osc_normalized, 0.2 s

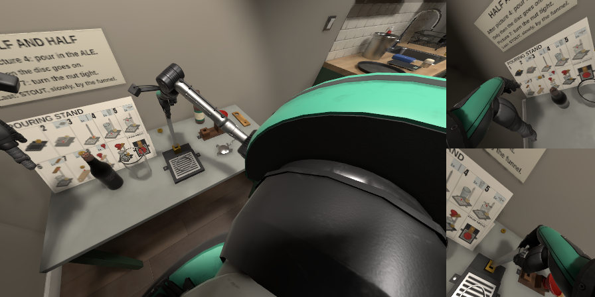R 573 -322 243, 5 0 -100, 95 -32 5, 2, tips 15 35 124, 16 59 125, 7 45 62, -10 43 56, -22 42 51. L 584 63 331, 0 0 -100, -100 0 0, 96, tips 15 12 123, 21 -106 124, 4 -106 125, -13 -107 122, -28 -104 102. Base. Head -50 47. Camera 73 -61 626, 40 -53 -75, -77 -64 4

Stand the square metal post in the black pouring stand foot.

[-0.004, 0.002, 0.002, 0.000, 0.000, 0.000, 1.00, 0.000, 0.000, 0.000, 0.000, 0.000, 0.000, 0.000, 0.000, 0.000, 0.000, 0.000, 0.000, 0.000, 0.000, 0.000, 0.000, 0.000, 0.000, 0.000, 0.000, 0.000, -1.00, 0.000, 0.000, 0.000, 0.000, 0.000, 0.000, 0.000, 0.000, 0.000, 0.000, 0.000, 0.000, 0.000, 0.000, 0.000, 0.000, 0.000, 0.000, 0.000, 0.000]
